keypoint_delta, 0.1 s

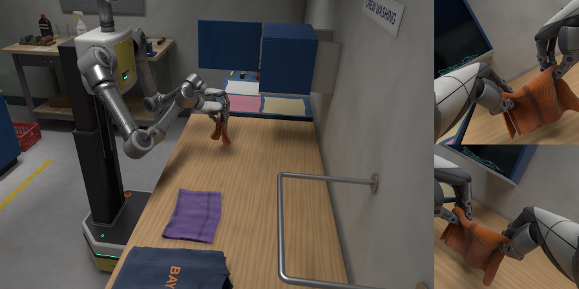R 29 757 1513, 34 92 18, 94 -34 -3, 8, tips 16 33 134, 26 54 136, 6 59 134, -11 55 133. L 45 756 1636, 41 87 -29, -86 47 21, 6, tips 16 -33 134, 27 -54 136, 2 -56 137, -11 -50 130. Base. Camera 1749, 0 51 86, 100 -1 0

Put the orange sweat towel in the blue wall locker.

R499499500507498500493503500t504536485i492478489m500492496r501493497 L499499501505498499495503501t505462484i493520490m503514492r500502499 B504499500
